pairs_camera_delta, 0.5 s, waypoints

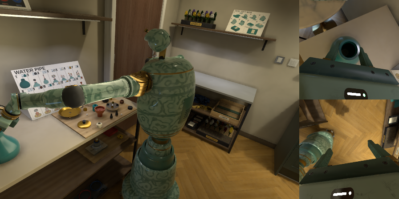R 254 -178 1654, -13 89 44, 54 -31 78, 110. L -719 157 796, -68 71 17, -28 -47 84, 58. Base. Camera 716, 13 -89 -44

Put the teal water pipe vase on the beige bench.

R: position x=+0 y=+0 z=+0 | L: position x=+16 y=-36 z=+6 rotation rx=+0.2 ry=-0.1 rz=+0.2 grip=-12 | base forward=+0 left=+0 turn_left=+0.0
